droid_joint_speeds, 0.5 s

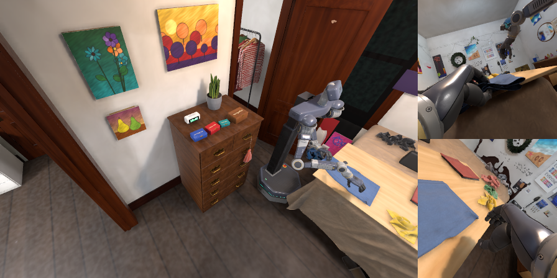R joints 44 41 -75 92 26 -48 17, 585 -95 139, 28 12 -95, 88 37 31, 50, tips 15 14 124, 21 79 125, 4 79 125, -12 80 122, -27 82 109. L joints -23 -43 3 82 -2 55 18, 283 119 24, 72 -46 -52, -57 3 -82, 3, tips 15 -43 121, 20 -60 124, 4 -62 124, -13 -61 122, -28 -63 110. Torso joints 603. Base. Camera 522 -1469 1380, -60 40 -69, 56 83 0

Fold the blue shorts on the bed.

[0.00, 0.00, 0.00, 0.00, 0.00, 0.00, 0.00, 0.48, 0.000, 0.000, 0.000, 0.000, 0.000, 0.000, 0.000, 0.000, 0.000, 0.000, 0.000, 0.000, 0.000, 0.000, 0.000, 0.00, -0.01, -0.01, 0.01, 0.00, 0.00, 0.00, 1.00, 0.000, -0.004, -0.001, -0.001, 0.005, -0.003, 0.000, 0.009, -0.001, 0.000, 0.008, 0.001, 0.000, 0.006, 0.000, 0.000, 0.000, 0.000, 0.000]
